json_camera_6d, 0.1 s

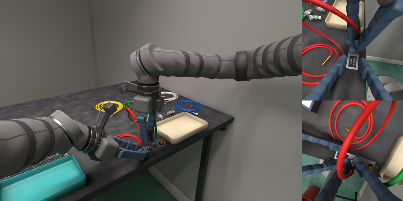R -11 126 588, -2 92 40, 39 -36 85, 6. L -42 159 574, 63 35 69, 61 32 -73, 27. Camera 396, 1 -92 -39
{"right": {"position": [-0.011, 0.126, 0.588], "rotation": [-0.921, -0.169, 0.351, 0.389, -0.361, 0.848], "gripper": 0.006}, "left": {"position": [-0.042, 0.159, 0.574], "rotation": [0.479, -0.878, 0.013, 0.609, 0.322, -0.725], "gripper": 0.027}}

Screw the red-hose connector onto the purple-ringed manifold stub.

{"right": {"position": [-0.012, 0.125, 0.587], "rotation": [-0.960, -0.127, 0.249, 0.279, -0.377, 0.883], "gripper": 0.021}, "left": {"position": [-0.042, 0.159, 0.573], "rotation": [0.479, -0.878, 0.013, 0.608, 0.321, -0.726], "gripper": 0.017}}
